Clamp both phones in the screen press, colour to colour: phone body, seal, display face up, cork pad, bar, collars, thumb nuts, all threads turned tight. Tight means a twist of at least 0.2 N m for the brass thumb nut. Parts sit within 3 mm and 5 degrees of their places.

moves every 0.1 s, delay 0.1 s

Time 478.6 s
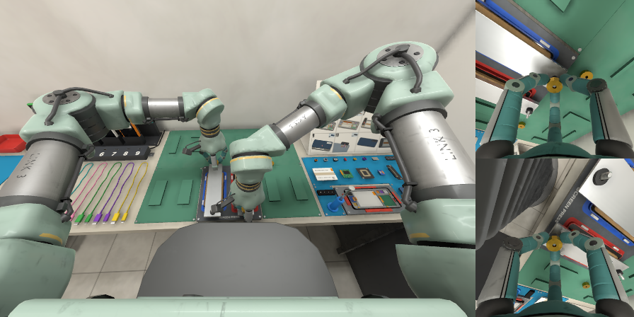C548 R505617303500600501513499599020t500481646i515508646m485509646e566532322 L477617349499600500417499556020t500518645i515490646m484491646e414546320 E500548

R501498499500577500500t500511495m512491493 L500498499500573500500t500488494i484511490m517508490
R501498499501577500500 L500498499500572501500m518509490
R501498499501577500500 L501497499501572501500t500488494i483512490
R500499499501577500500 L501498499500572501500t500487494i483512489m519509490
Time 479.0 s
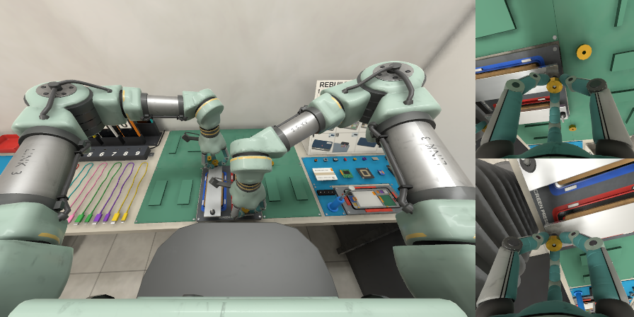C548 R505617303501600501583499556019t500481646i515508646m485509646e568539324 L477617349500600501482499598019t500517645i515490646m484491645e415542320 E500548

R500498499501577501500 L500498499500573500500
R500498499500577501500 L500498499500573500500
R501498499501577501500e507532501 L500498499500573500500
R500498499500577500500 L500497499500572500500
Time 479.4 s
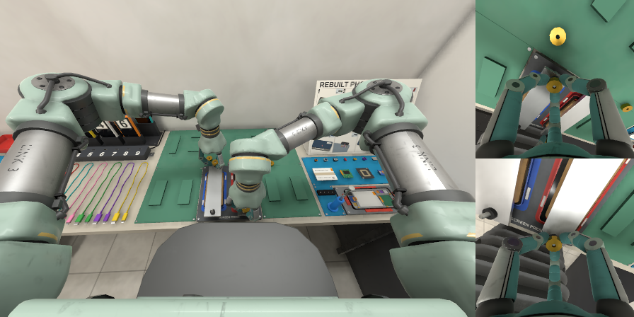C548 R505617303501600501597500476019t500481646i514508646m485509646e570547324 L477617349500600501558499581019t500517645i515490646m485491645e416539320 E500548

R500498499500577500500 L500498499500572500500
R500499499500577500500i489493494 L501498500500572500500t500488494i484512490m517508490
R500499499501577500500 L501498499500573500500
R500499499501577500500 L501498499500573501500
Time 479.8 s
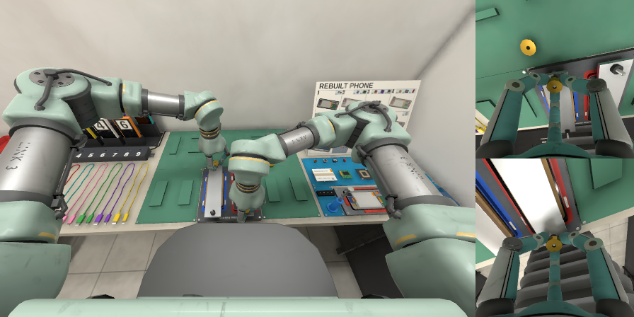C548 R512621300501600500546500411019t500481646i514509646m485509646e578561321 L484621347501600500599499516019t500517645i515491646m485491646e424539318 E500548

R500498499501577500500 L501498499500573501500
R500498499500577501500 L501498499500573501500
R500498499500577501500t500510495i490492494m512491493 L501498499500573500500
R500498499500577501500 L501497499500572500500
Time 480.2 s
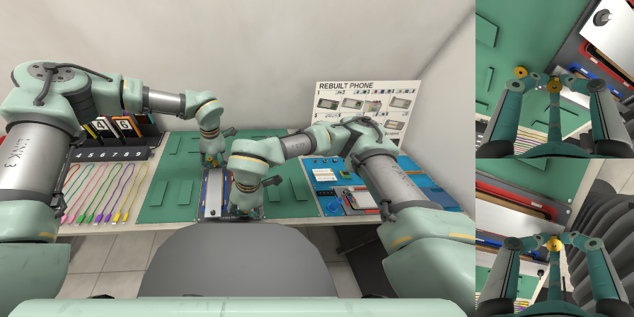C548 R512621300501600500464500407019t500482646i515509646m485509646e578570320 L484621347500600500580500440019t500517645i515491646m485491645e425536318 E500548

R500498499500577500500t500509496i491493495m510492494 L501497499500572500500
R500498499500577500500t500510495i489493494m511491493 L501498499500572500500
R500498499500573500500t500507497i493495497m507493496 L501498499500573500500
R501498499501554500500t500508497i491494496m509492495 L501498499500573500500
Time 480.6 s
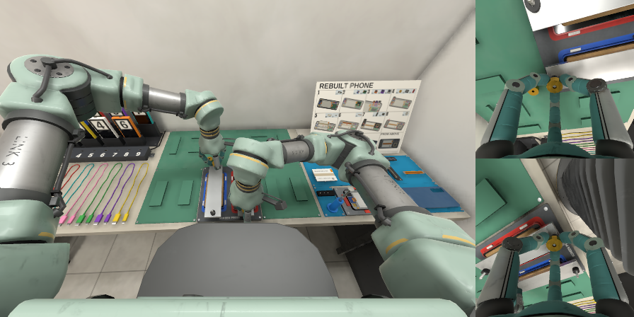C548 R512621300500600499406500466019t500481646i515508646m485509646e577579318 L484621347500600500514500401019t500517645i515491646m485491645e426534317 E500548

Ri492495496m508493496 L501498499500569501500
L501498499500551501500
R501499499500503500500t500507497m507493496
Ri493495496
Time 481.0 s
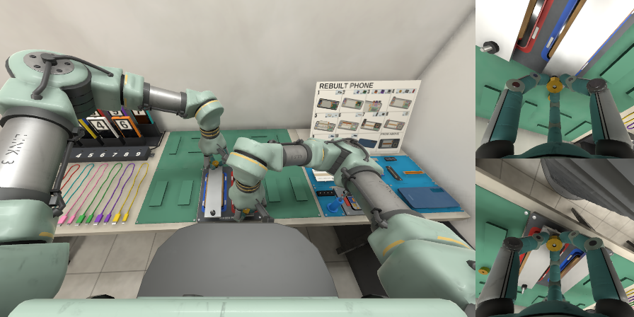C548 R512621300500600500400500502020t500481646i515508646m485509646e576581317 L484621347499600500447500415019t500518645i515491646m485491645e427533317 E500548

Rt500506497i494495497m506493496
Ri494496497
Rm506494496
hold
Rt500507497i493495496m507493496
Rt500508497i492494496m508493496 L501497498
Rm509492495
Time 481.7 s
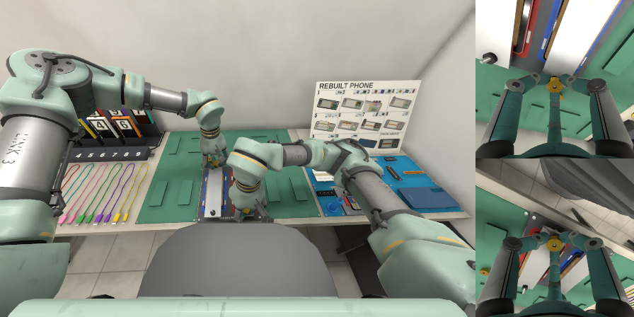C548 R512621300500600500400500502020t500481646i516508646m484509646e576581317 L484621347499600500443499418019t500518645i515491646m485491645e427533317 E500548

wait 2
Rt500504498i496497498m504496498 Lt500494497i492506496m509504496
Rt500500499i499500500m500500501 Lt500501500i499500500m501500500
Rt500498500i501501500m499501500 Lt500501500i501499500m499499500
Rt500497500i502501500m498501500 Lt500502500i502499500m498499500
Rt500496500i503502499m497501499 Lt500503499i503499499m498498499
R500499499t500496500i505503500m495502500 Lt500503500i503499500m498499500
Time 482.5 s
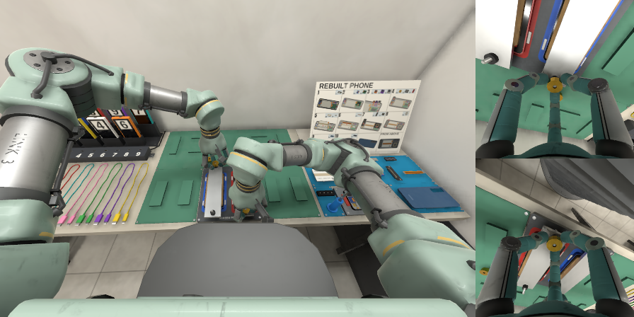C548 R512621300500600500400500502026t500478646i518510646m482511646e576581317 L484620347499600500443500418025t500520646i517490646m482490646e427533317 E500548

Lm498499499
Li502499500m498499500
R500498499500487500500 L500499499500488500500t500502500i502499500
R500498499500465500500e506480505 L500499499500467500500t500502501i502499501m498499501
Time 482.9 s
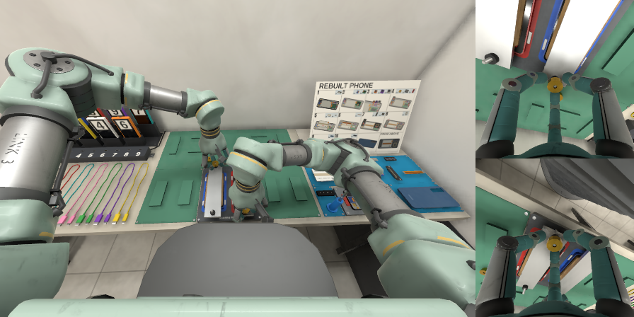C548 R511621300500600500400500500033t500475646i522512646m478512647e576581318 L484620347499600500444499417030t500523646i520488646m480488646e427533317 E500548

R500498499500443500500t500499500 L500499499500447500500t500502501i502499501
R501499499500430500500 L500499499501434500500
R501499498500426500500 L500498499501430500500t500501500
R501499499500425500500 L500498499501428500500
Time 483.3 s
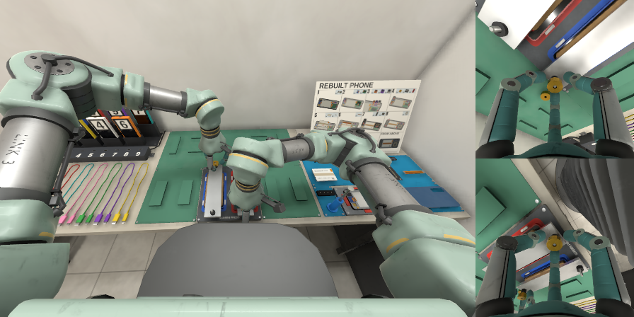C548 R512620300500600500422500438034t500475646i522512646m478512647e577571320 L484620347499600500504500400033t500525647i521488647m479488646e426534317 E500548

R500499498500424500500 L500498499501428500500
R500499499500424500500 L500499498501427500500
R500498499500424500500 L500499498500427500500
R501498499500424500500 L500499498500427499500
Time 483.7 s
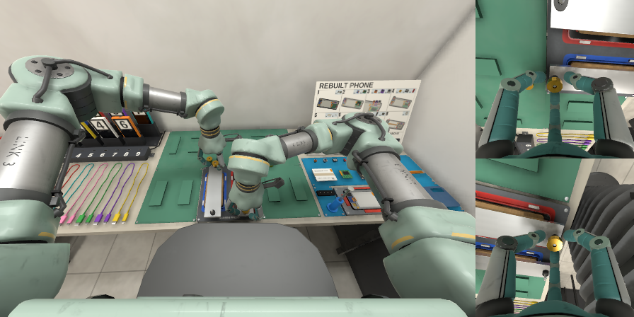C548 R512621300500600500494500400034t500474646i522512646m478512647e578562321 L484620347499600500574501433034t500525646i521487647m479488646e425536317 E500548

R500498499500424500500 L500498499500427499500
R501499498500423500500 L500498499501428500500
R500499499500423500500 L501498499501428500500
R501499499500423500500 L501499499500428500500
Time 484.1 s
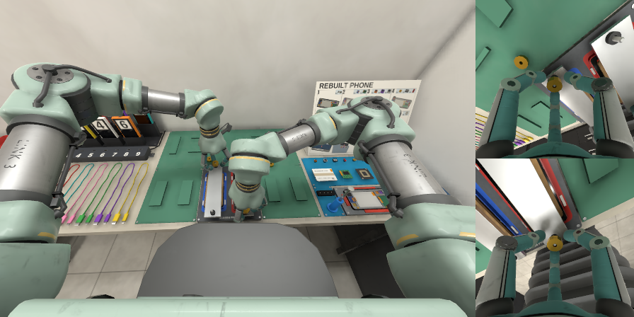C548 R512620300500600500570500429034t500474646i522512646m478512647e577552321 L484620347500600500600500506034t500525646i521487647m479488646e424539318 E500548

R500499499500424500500 L501499499500427500500
R501498499500424500500e499481499 L500499499500427500500
R500498499500424500500 L500499499500427500500
R501498499500424500500 L500499499501428500500
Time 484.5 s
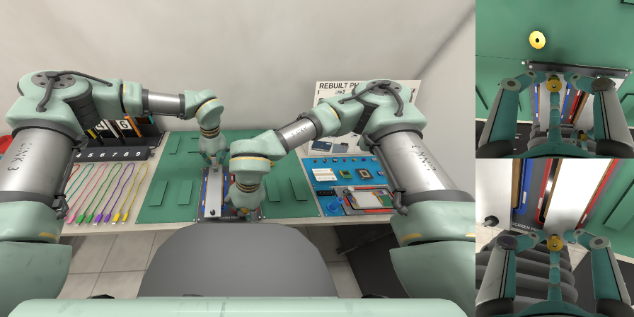C548 R512620300500600500600500505034t500474646i522512646m478512647e576545321 L484620347500600500566500576034t500525646i521487647m479488646e423542318 E500548

R500499499500424500500 L500499499500428500500
R500499499500424500500 L500499498500428500500
R500499499500423500500 L500498499500427500500
R501499499500423500500 L501498499500427500500
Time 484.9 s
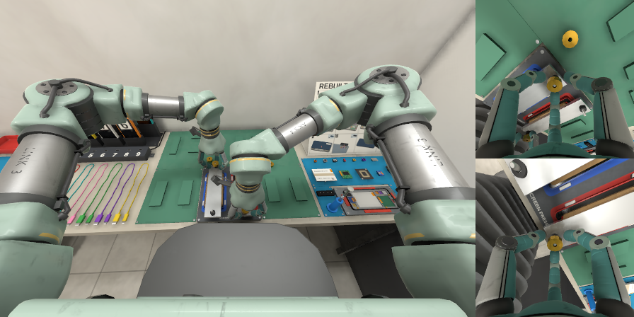C548 R512621300500600500563500577034t500474646i522512646m478512647e574538320 L484620347500600500492500600034t500525646i521487647m479488646e422545318 E500548

R501499499500423500500 L501498499500428500500
R501499499500424500500 L501499499500428500500
R500499499500424500500 L500499499500428500500
R500499499500424500500 L500499499500427500500
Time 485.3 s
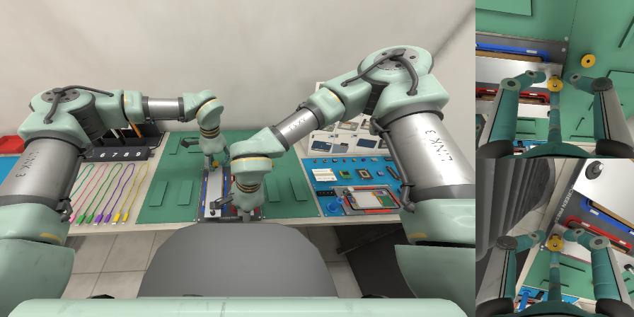C548 R512621300500600500484500599034t500474646i522512646m478512647e572531319 L484620347500600500423500564034t500525646i521487647m479488646e421550318 E500548

R500498499500424500500 L500499499500427500500
R500498499500424500500 L500499499500427500500
R501499499500436500500 L500499499500428500500
R500499499500458500500 L500499498500428500500
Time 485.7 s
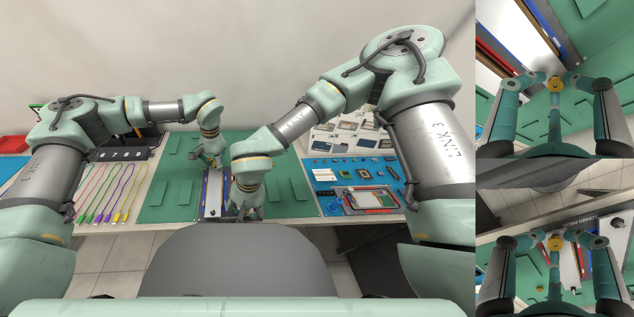C548 R512621300500600500417500556034t500474646i522512646m478512647e569525318 L484620347500600500401500490034t500525646i521487647m479488646e420555318 E500548

L500499498500440500500
L501498499500460500500
hold
L501498499
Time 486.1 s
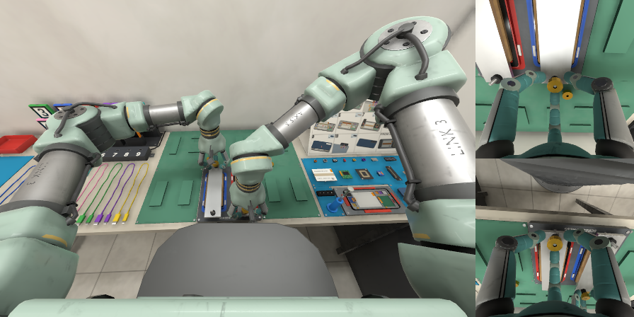C548 R512621300500600500409500541034t500474646i522512646m478512647e568524317 L484620347500600500420500440034t500525646i521487647m479488646e420558318 E500548

hold
hold
Rt500503500i497498500m504498500 L500499499t500496500i496502500m503502500
Rt500504500i496498500m505498500 Lt500495500i495503500m504502500
Ri496498500m505498500
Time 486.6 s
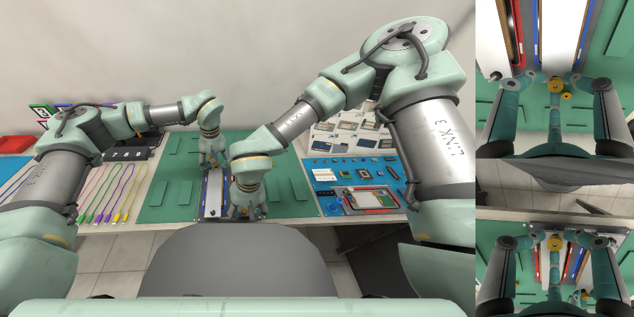C548 R512621300500600500409500541031t500476646i521512646m480512647e568524317 L484620347500600500420500439031t500523646i520488647m480488646e420558318 E500548

Rt500504501i496498500m504498500 Lt500495500i496502500m504502500
Rt500504501i497498500 Lt500494498i492505496m507504497
Rt500501500i499499500m502499499 Lt500498500i499501500m502501500
Rt500503498i494496497m507496497 Lt500496498i494504497m506503497
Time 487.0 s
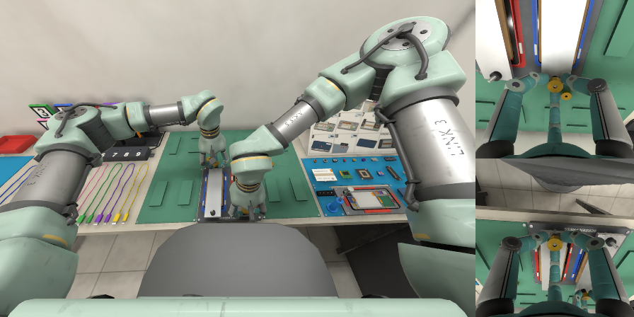C548 R512621300500600500409500541022t500480646i517510647m484510647e568524317 L484620347500600500420500440022t500519646i516491647m483490646e420558318 E500548

Rt500507496i489493494m512493494 Lt500491496i488507494m512507494
R501499499500504500500i489494494 L500498499501504500500t500488494i484509491m515509492
R501499498500523500500t500508496i488494494m512492493 L500498499501522500500t500489495i485508492m513508493
R501499498500546500500t500509496i486493493m514492492 L500498499501544500500
R501499498500564500500t500510495i485493492m514491491 L500498499500561501500
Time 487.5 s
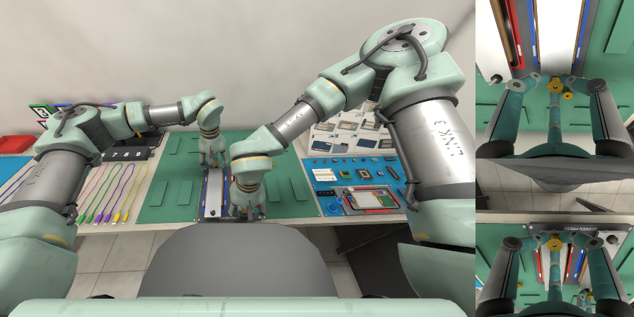C548 R512621300500600500418500557020t500482645i516508646m485509646e569525318 L484621346500600500411501455019t500518646i515491646m484491646e420557318 E500548

R501498499500573500500t500511495i483492491m516490490 L500498499500569501500m514507493
R501498499500576500500i482492490m517489489 L500498500500572501500
R501498499500576500500t500512494m518488489 L500498500500573500500
R500498499501576500500i481492489 L500498500500573500500
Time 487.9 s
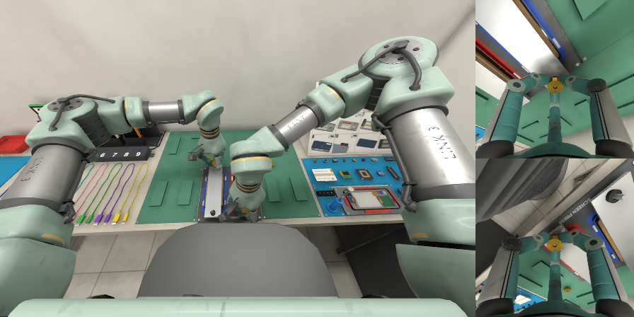C548 R512621300500600500485500599019t500482645i516508646m486509646e572531319 L484621346500600500404500530019t500518646i515491646m484491646e420552318 E500548

R500498499501576501500 L500498500500573500500
R500498499501577501500 L500498500501573500500
R500498499500577501500 L500498500501573500500
R500498499500577501500 L501498500501573501500
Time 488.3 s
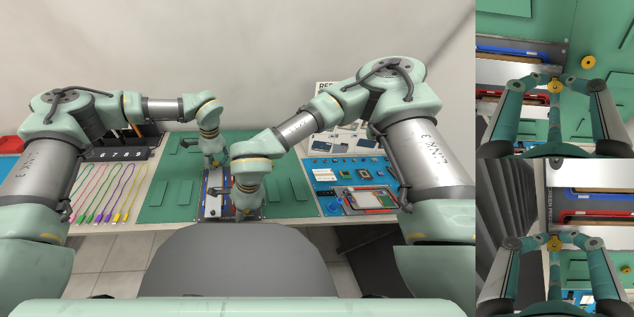C548 R512621300500600501563500578019t500482645i516508645m485509646e574538320 L484621347500600500455500589019t500517646i515491646m484491646e421548318 E500548

R500498499500576501500 L501498500500573501500t500491496i487508493m513508493
R500498499500576500500 L501498500500573501500
R500498499500576500500i480493489m519488488 L501498500500572500500
R500498499500576500500 L501498500500572500500m512507493
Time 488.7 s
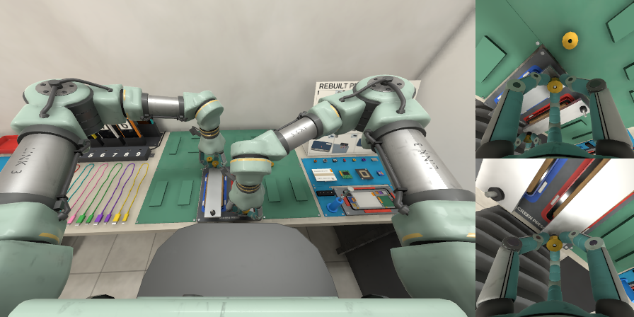C548 R512621300500600500600500505019t500482645i516508645m485509646e576546321 L484621347500600500532500595019t500517646i515491646m484491646e422544318 E500548

R501498499501576500500 L501498500500572500500
R501498499501576501500 L502498500500573500500
R501498499501577501500 L502498499501573500500
R500498499500577501500 L502498499501573500500m514508493
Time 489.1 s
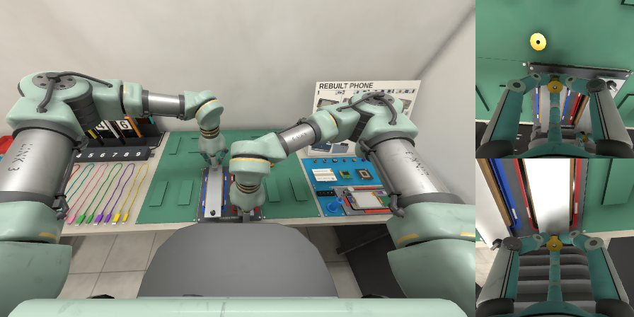C548 R512621300500600501571501429019t500482645i515508645m485509646e578555321 L484621347500600500590500543019t500517646i514491646m483491646e423541318 E500548

R500498499500577500500 L502498499501573500500
R500498499500576500500 L501498499500573501500
R500498499500576500500 L501498499500573501500
R500498499500576501500 L501498498500573501500
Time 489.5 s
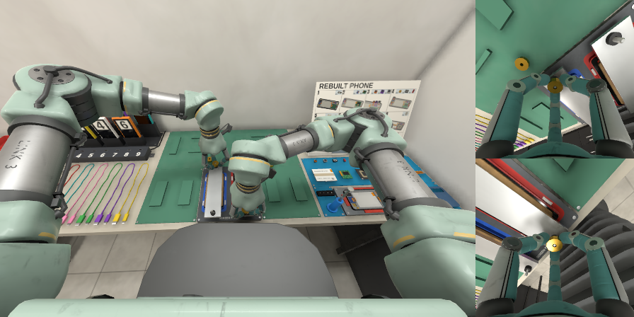C548 R512621300500600500494500400019t500482645i515508645m485509646e578563321 L484621347500600501594500465019t500518646i514491646m483491646e424538318 E500548

R501498499500576501500 L501498498500573500500
R501498499500576500500 L501498498500573500500
R501498499500576500500e498532494 L501498498500572500500m515506493
R500498499500576500500 L500498498500572501500
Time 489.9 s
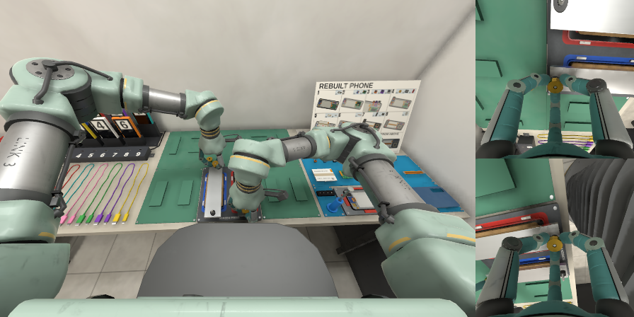C548 R512621300500600500422500437019t500482645i515508645m485509646e578573319 L484621347501600500541500409019t500518646i514491646m483491646e425536317 E500548

R501498499500573500500 L500498498500572501500
R501498499500553500500 L500498498500573501500
R501498499500531500500 L500498499500569500500
L500498499500551500500i489507494
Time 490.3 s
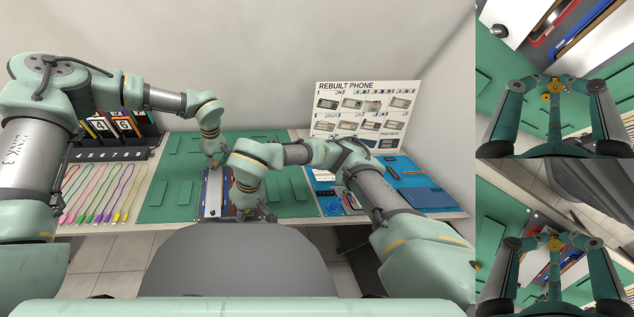C548 R512621300500600500400500498019t500482645i515508645m485509646e576581318 L484621347500600500464500407019t500518646i514492646m484491646e426534317 E500548

L500498499500529500500
Ri480493489m519487487
hold
hold
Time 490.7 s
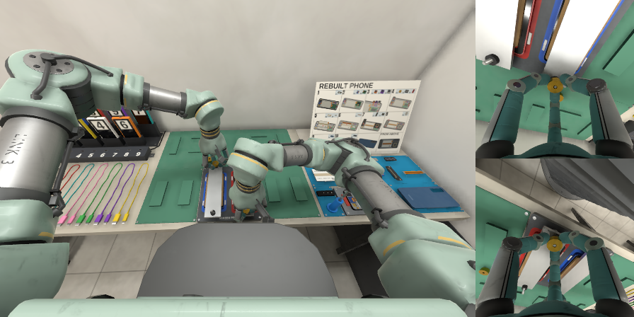C548 R512621300500600500400500501019t500482645i515509645m485509646e576581317 L484621347500600500441500419019t500518646i515492646m484491646e426533317 E500548

hold
Rt500506497i489496495m510493494 Lt500496498i494503497m507503497
Rt500499500i500499500m501500500 Lt500499500i499500500m501500500
Rt500498500i501501500m499501500 Lt500501500i501499500m499499500
Rt500497500i502501500m498501500 Lt500502500i502499500m498499500
Rt500497500i503502500m497501500 Lt500504500i503498500m497498500
